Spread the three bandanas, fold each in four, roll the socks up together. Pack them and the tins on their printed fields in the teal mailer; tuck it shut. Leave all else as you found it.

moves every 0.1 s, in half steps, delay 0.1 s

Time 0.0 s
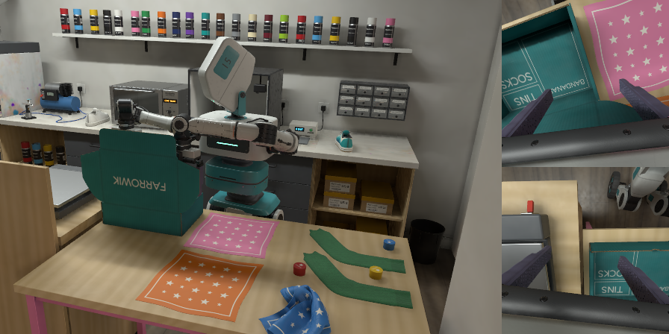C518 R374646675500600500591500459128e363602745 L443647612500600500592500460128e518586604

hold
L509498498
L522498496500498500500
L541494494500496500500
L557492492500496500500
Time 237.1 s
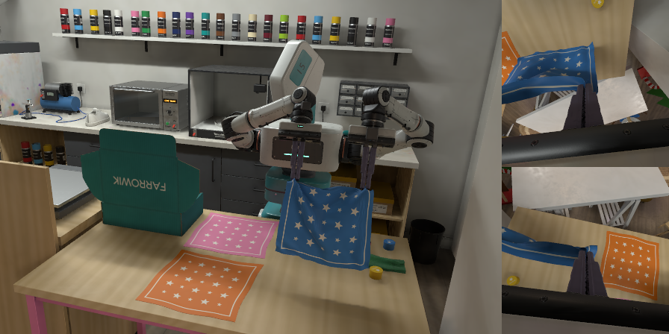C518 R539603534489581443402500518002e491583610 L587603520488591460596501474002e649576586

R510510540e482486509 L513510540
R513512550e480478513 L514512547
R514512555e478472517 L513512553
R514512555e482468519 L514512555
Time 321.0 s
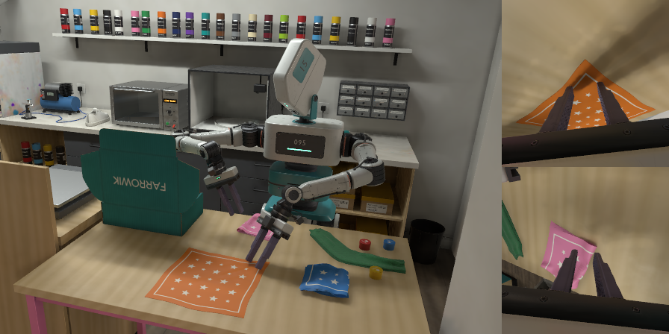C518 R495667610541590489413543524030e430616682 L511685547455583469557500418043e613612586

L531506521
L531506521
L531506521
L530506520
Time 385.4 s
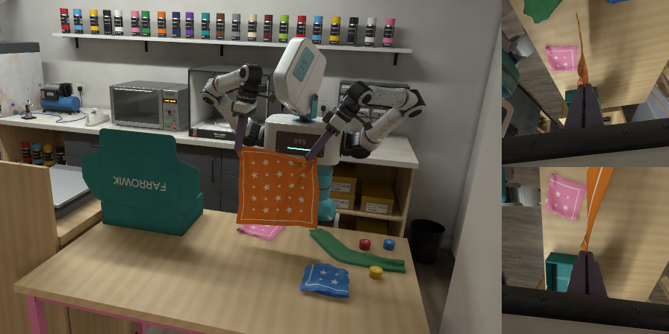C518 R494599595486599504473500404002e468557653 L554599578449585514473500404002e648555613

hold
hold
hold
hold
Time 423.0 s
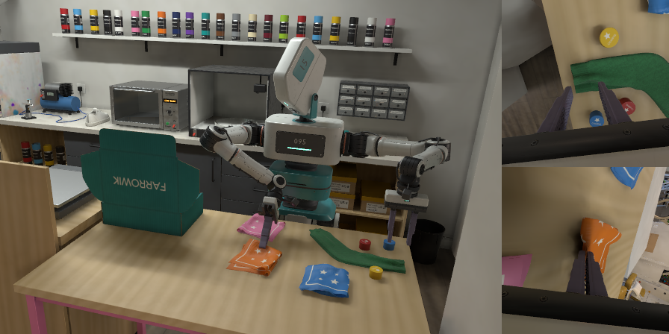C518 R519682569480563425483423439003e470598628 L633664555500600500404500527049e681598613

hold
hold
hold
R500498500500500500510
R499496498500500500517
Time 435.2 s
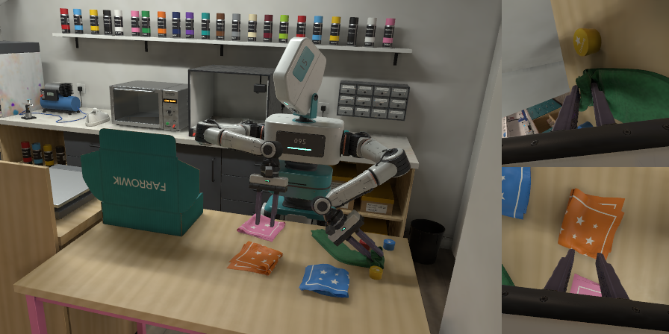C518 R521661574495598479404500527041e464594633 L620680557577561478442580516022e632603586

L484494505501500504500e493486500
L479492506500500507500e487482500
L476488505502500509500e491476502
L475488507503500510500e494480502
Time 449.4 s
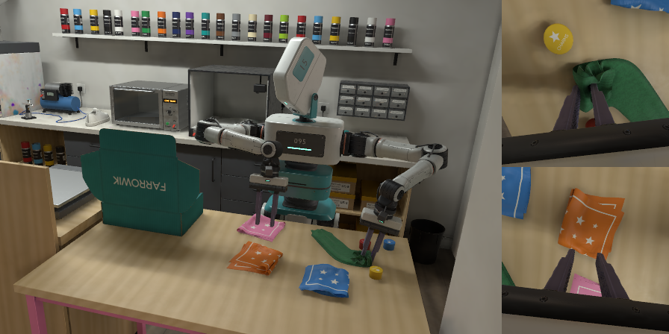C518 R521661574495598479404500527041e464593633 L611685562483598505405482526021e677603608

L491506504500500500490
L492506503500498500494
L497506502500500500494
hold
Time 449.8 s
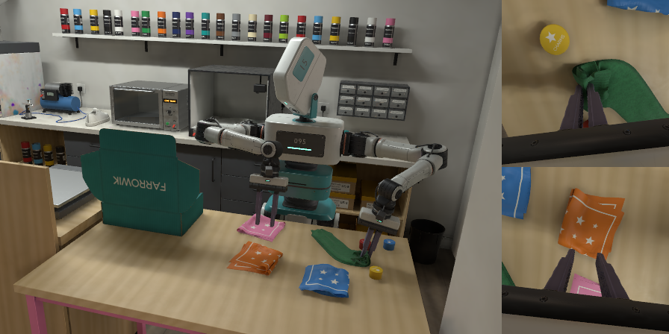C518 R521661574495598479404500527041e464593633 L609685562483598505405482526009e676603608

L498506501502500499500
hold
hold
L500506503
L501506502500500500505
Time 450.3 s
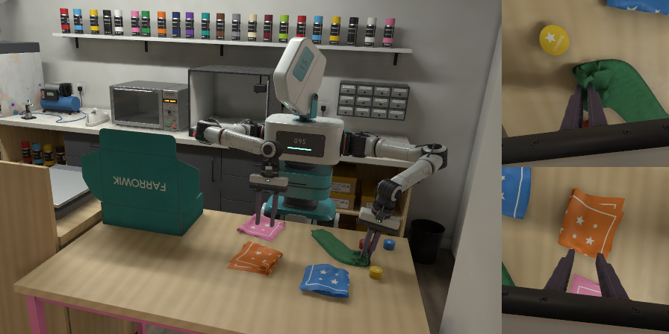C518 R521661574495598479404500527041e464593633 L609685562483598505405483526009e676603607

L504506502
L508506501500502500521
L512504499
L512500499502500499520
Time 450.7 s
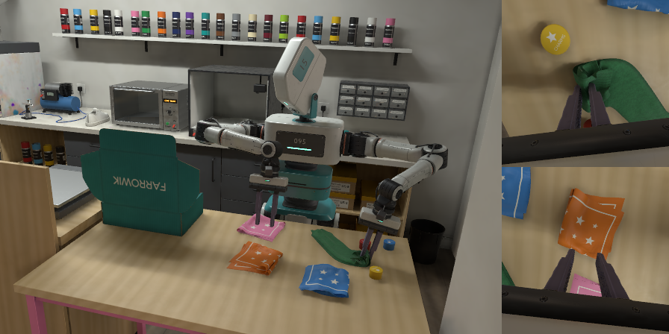C518 R520661574495598479404500527041e464593633 L610685562483598504405482527024e676603608

L506494501
R498500501500498500500 L502488499
R496498505502494499500 L500482500499502498500
R494496512502486499500 L497474502499504496503
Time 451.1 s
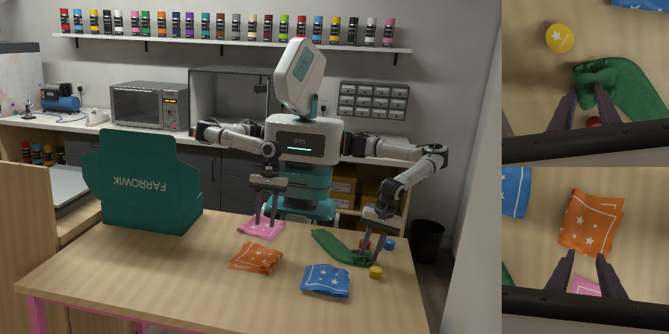C518 R520661575495598479403500525041e464593633 L611683562483598505405483527034e677603609

R492494516500480500500 L494464505498506494500
R488492517499476498500 L492458506498510494503
R487490520499474496500 L492458509498512494500
R487492523496472495500 L487466515498514494500
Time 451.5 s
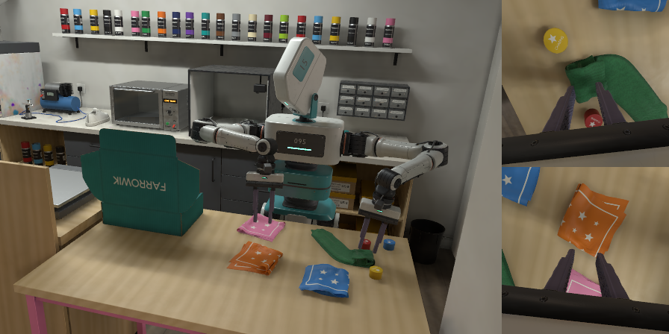C518 R518660578499598479400502510041e459593636 L610675563488599504406487532040e676600608

R486492521494472495500 L481474522495516494500
R486492521492472493500 L479484529496518495500
R486492521491472492500 L476494534496520495500
R487492520488472491500 L474500538496522495503
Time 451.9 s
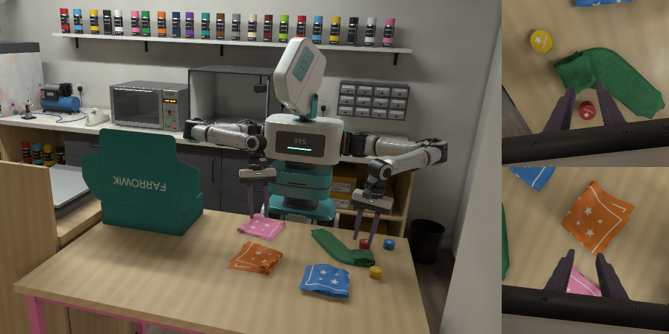C518 R515658583509596474401506488041e450595644 L606670569492600503411492544040e675598607

R487492520488472491500 L472502539498522497500
R486492521488472491500 L470502540498522497500e484488489
R487492520490472490500 L472502539498522497500
R487492520490472490500 L472502539498520497500
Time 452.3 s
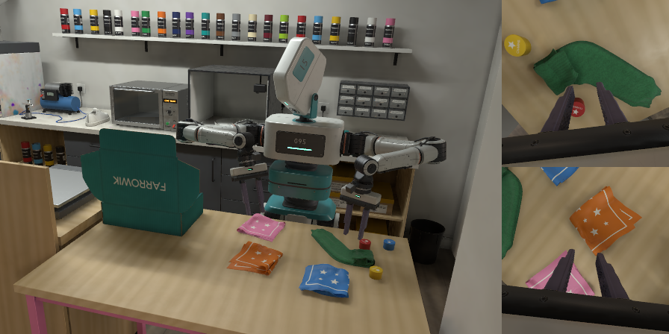C518 R512656587521593469406510466041e441599655 L600670577496600501420496559043e672596605

R487492520488472491500 L472504539498520497500
R487492523487474490500 L472504539496522495500
R487492523489472489500 L472502539496522495500
R487492523488472491500 L472502539498522497500
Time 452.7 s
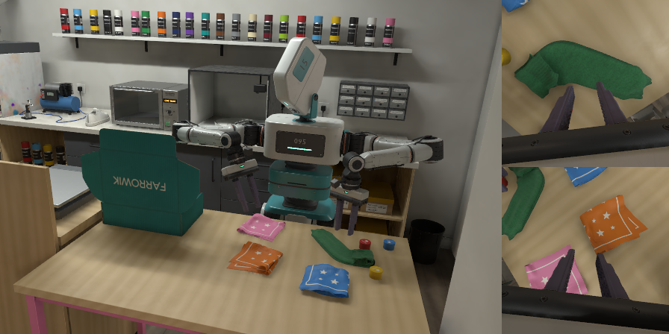C518 R509654592535587466417513446041e434603667 L594671586499600498430501572043e668594602

R487490523488472491500 L472502539496522498500
R487490523488472491500 L472502539496522498500
R487492523488472491500 L472502539498522497500
R489492521489472489500 L472502539498522497503e461484482
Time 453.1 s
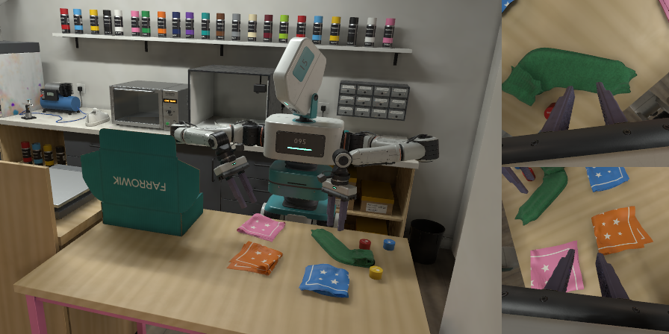C518 R506652597548581467431512429041e431607678 L587671595501600495444505582043e662593598

R487490523489472489500 L472502539498522497500
R485490524488472491500 L472504539498520497500
R487492523488472491500 L472506539498520497500
R489492521487472490500 L475510537498518497500
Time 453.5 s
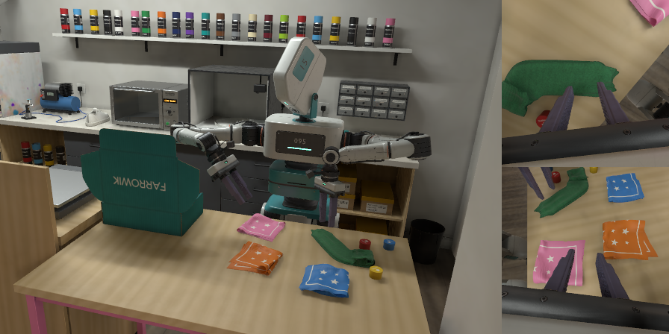C518 R504650602560574472449509415041e429609687 L581672603503600492458508590046e653590594

R489492519487474490500 L477516535499514498500
R493492513487478493500 L480522533499508498500
R496494511490480493500 L485526529500504500500
R496496508492484493500 L490524523
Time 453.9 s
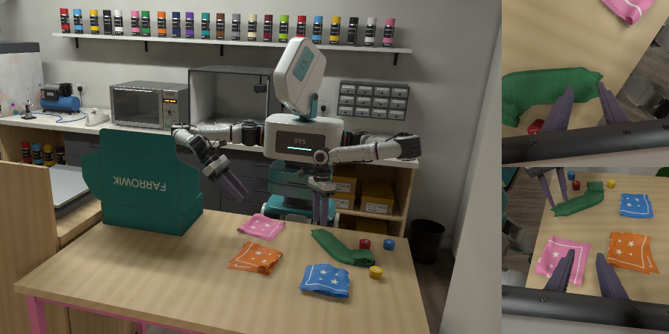C518 R502648606570567477466503406041e429610692 L576676611504599490467510594046e642590590

R498496504494488495500 L494518515
R500498503496492498500 L494512509
hold
hold
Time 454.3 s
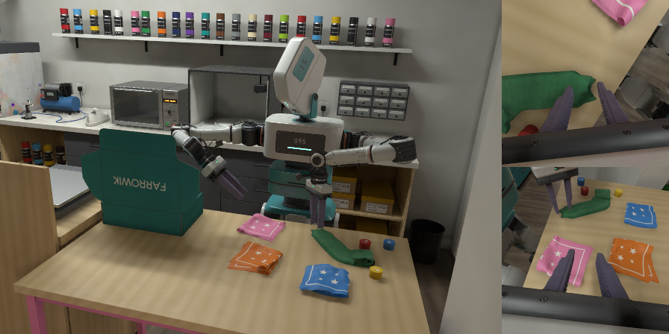C518 R501647607574564480474500404041e429611692 L575680614504599491467510594046e638592589

hold
L506504501500502500503
L508508501500504500506
L511514501501506502500
L510518500
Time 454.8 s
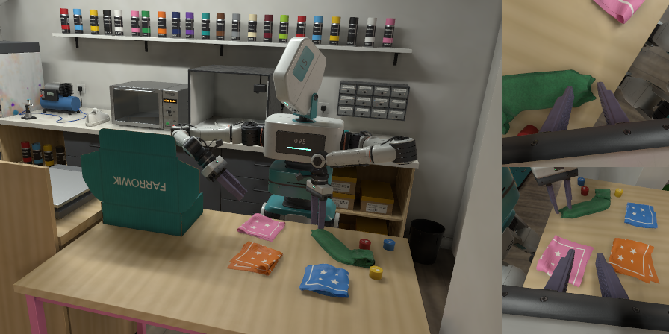C518 R501647607574564480473501404041e429611692 L576680614503599491468510594046e639593589

L506518501500502500500
L503516500500502500500e497502500
L500512500
L500508500
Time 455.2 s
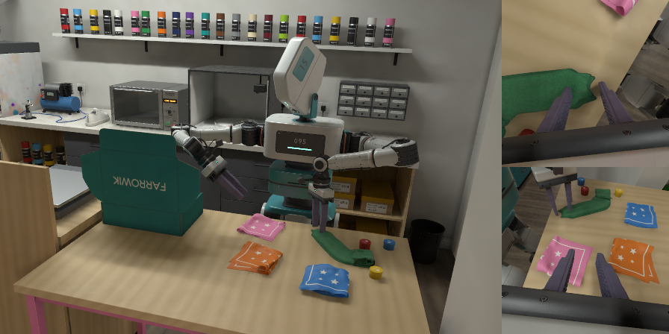C518 R501647607574565480473501404041e429611692 L577684614503600491470509595052e640595589

hold
hold
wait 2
L500502500
L500504500
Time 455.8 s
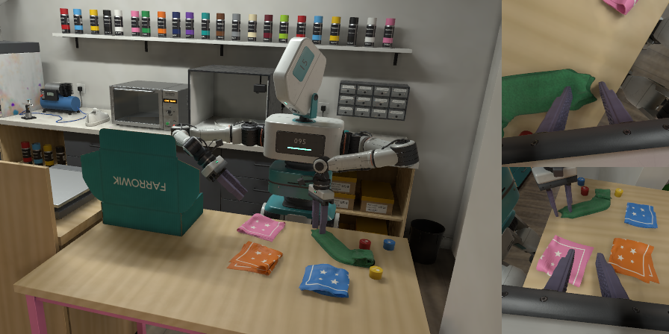C518 R501647607574565480473501404041e429611692 L577685614502600491470509595052e640595589

hold
L500502497500500500492
L501502494
L501502492500500500484
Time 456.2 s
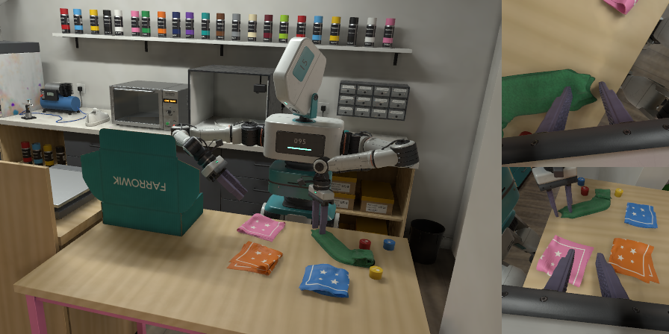C518 R501647607574564480473500404041e429611692 L577686614502600491471509595052e640595589

L503500490
L502500493500500500492
L502502493
L502504493500500500492
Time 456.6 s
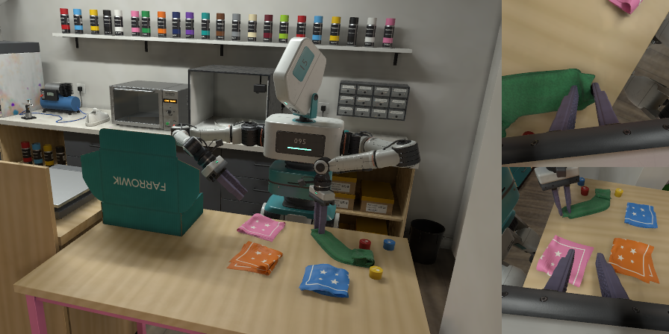C518 R501647607574564480473501404041e429611692 L578686612502600491471509595028e641595589

L504502492
L504502489500500500490
L505504486500500500490
L503504488500500500495
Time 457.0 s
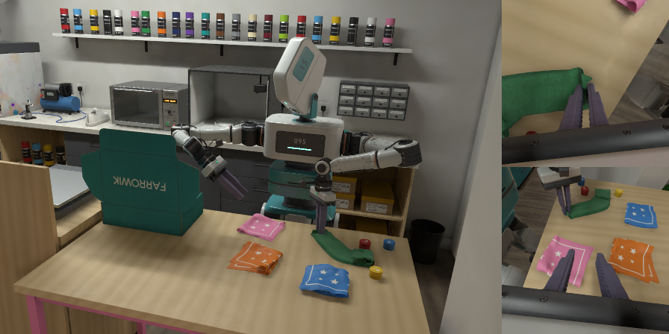C518 R501647607574564480473500404041e429611692 L579686611502600491471509595010e643595589

L504504492500500500495
hold
hold
hold
L500496497502498499490
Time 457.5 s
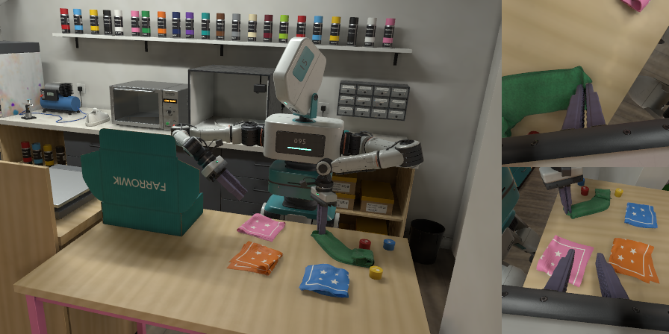C518 R501647607574564480473500404041e429611692 L579686609502600491471509595005e644596590

L501488494
L501474492503498500500
L503462490504498502500
L503458488504498502500
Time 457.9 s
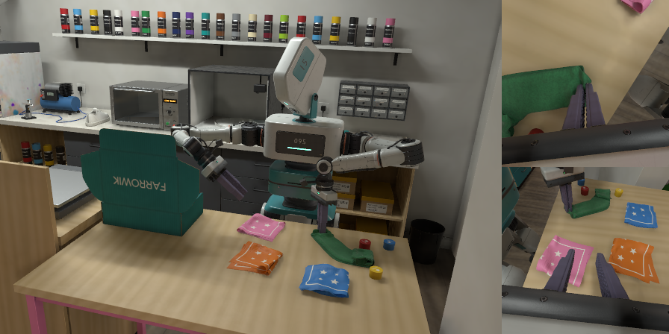C518 R501648607574564480473501404041e429611692 L579683608503600493470508595005e646594590

L503456488506498501500
L503454488506498501500
L503454488506498501500
L505458486506498501500
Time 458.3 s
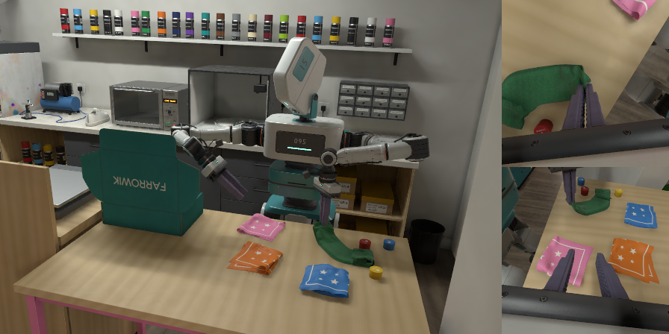C518 R501647607574564480473501404041e429611692 L580673606501600496468504595005e651590593

L503462488504498502500
L502470493503498500500
L501478494503498500500
hold
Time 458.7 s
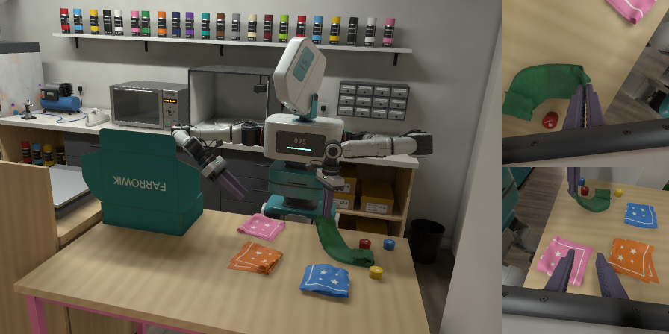C518 R501647607574564480473501404041e429611692 L581664603500600499467501594004e655588595

hold
L500500500
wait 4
L502494496500498500500e504490505
L502484493501494502500
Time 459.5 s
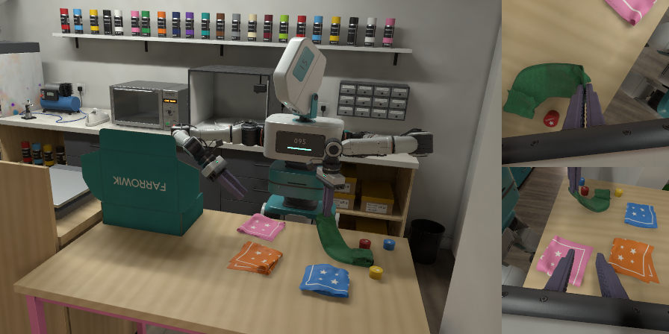C518 R501647607574565480473501404041e429611692 L581663603500600500467500594004e655588596

L503474488503492500500
L505466484503490500500
L504460479503488500500
L506452475501486502500
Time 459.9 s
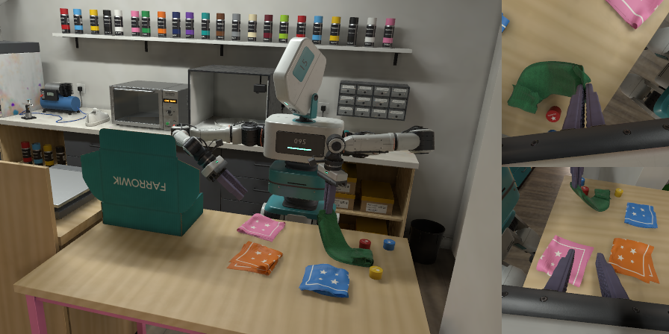C518 R501647607574564480473501404041e429611692 L581658600500600501461498592004e657585597

L507446472501484502500
L507444472503484500500
L508444471503484500500
L508444471501484502500
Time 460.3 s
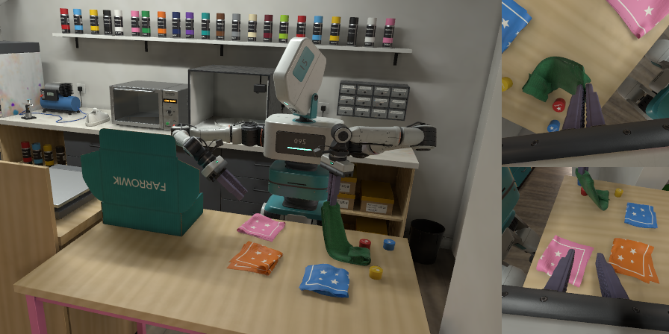C518 R501647607574564480473501404041e429611692 L583646594498600503451496587004e658582600

L507444472501482502500
L507444472504482502500e497478510
L505442471504484502500
L505440474501484502500
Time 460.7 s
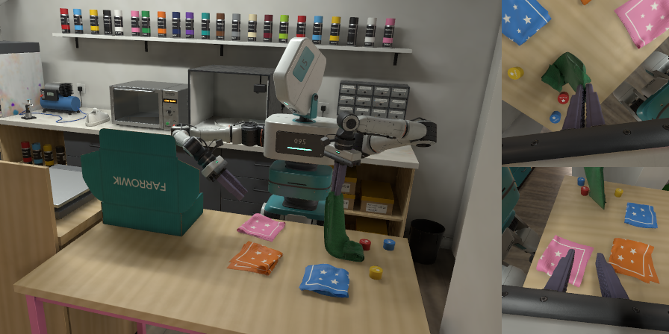C518 R501648607574565480473501404041e429612692 L584634588496600505441494580004e659579602

L502440476501482502500
L500442477502480503500
L495442484504480502500
L490438487502478503500
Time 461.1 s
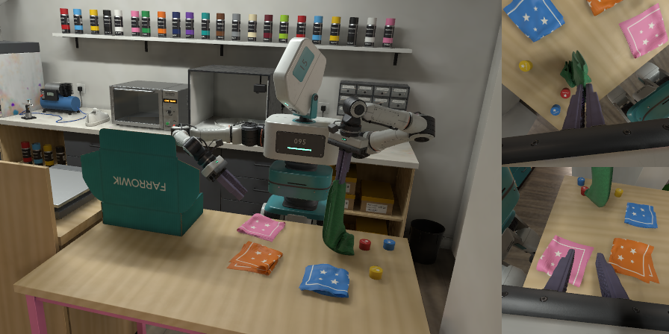C518 R501647607574565480473501404041e429612692 L585620583493600506431491571004e657575603

L486438491504476505500
L484440495504476505500
L480440497504476505500e480468510
L479440499502476506500
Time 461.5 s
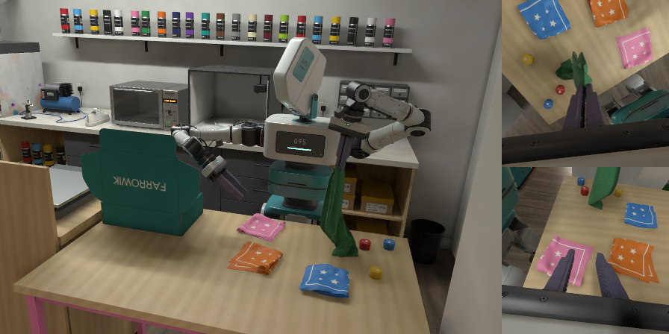C518 R501647607574565480473501404041e429612692 L582607581489599508420487558004e652569603

L477440500502476506500
L473444501503478508500
L468450504503480508500
L463460508505482506500
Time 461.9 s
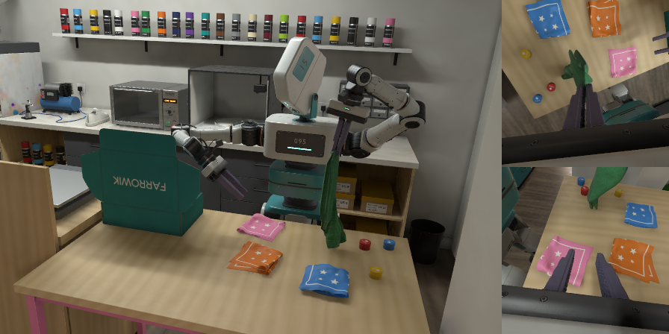C518 R501648607574565480473501404041e429611692 L577593581483598508412482543004e647563605

L456468511503484508500
L449476516503488508500
L447484520503490508500
L449490519502492509500
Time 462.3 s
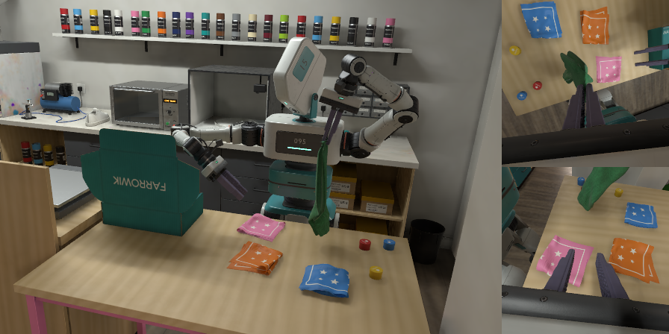C518 R501647607574565480473501404041e429611692 L567586583477597508408476532004e641559606

L453494518502494509500
L461496515502494506500
L471498512502496503500
L479498509501498504500
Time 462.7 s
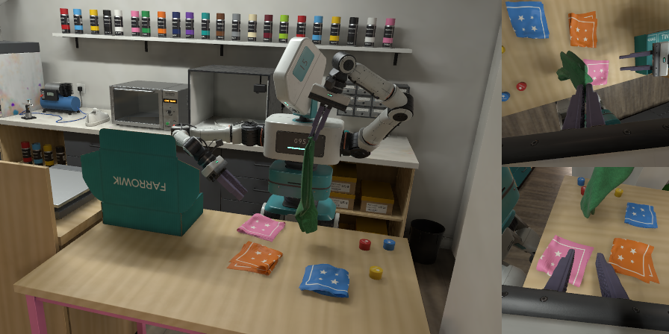C518 R501647607574565480473501404041e429611692 L557584587472596508408471526004e636557606

L490498503
Le499494506
L500500500
L498500501500498500500
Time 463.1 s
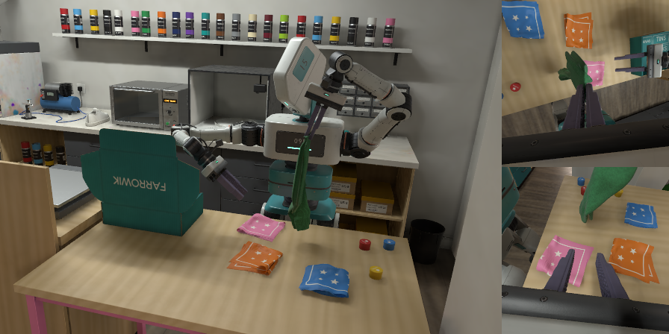C518 R501648607574565480473501404041e429611692 L554584588470595508408469526004e635557607

hold
hold
hold
hold
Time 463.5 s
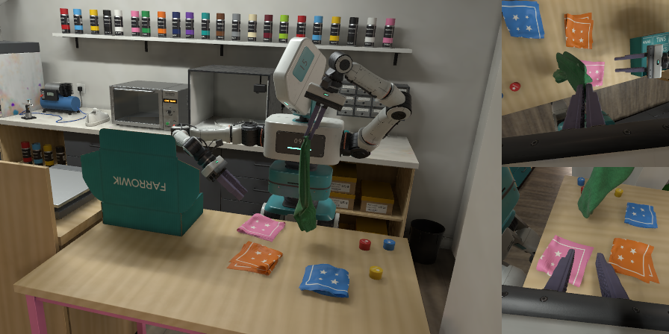C518 R501647607574565480473501404041e429611692 L554584588470595508408469525004e635556607

hold
hold
hold
L500494500
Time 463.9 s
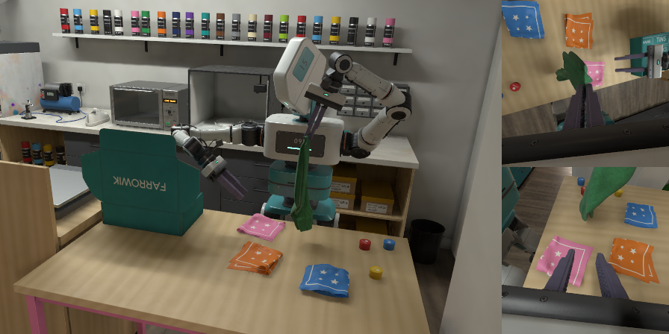C518 R501647607574565480473501404041e429611692 L554584588470595508408469525004e635556607

L498486501501500502500
L494478502502500503500
L491472502501500504500
L491468502501500504500
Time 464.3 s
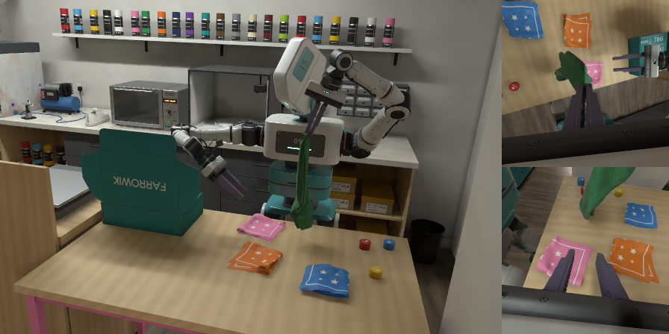C518 R501647607574565480473501404041e429611692 L554581588469595509409468525004e634556607

L492464503501500504500
L491466502502500506500
L491470502
L494476502501500504500
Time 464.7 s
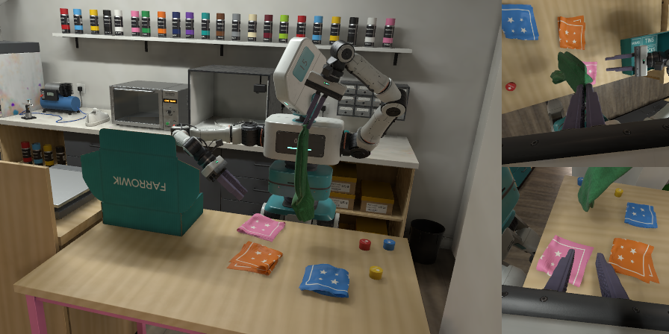C518 R501647607574565480473501404041e429611692 L552574589466593510410464525004e631554609

L497484502
L498492501
hold
hold
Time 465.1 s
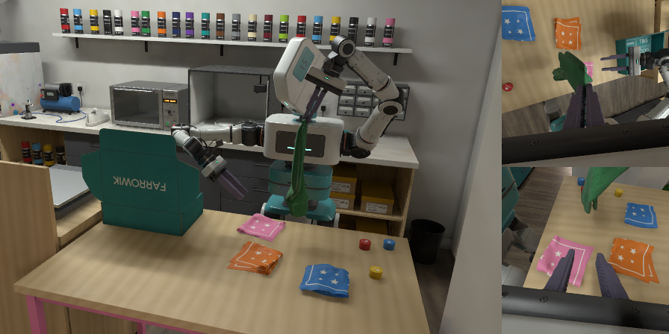C518 R501647607574565480473501404041e429611692 L551570589464593510411463525004e629553610

hold
hold
hold
hold
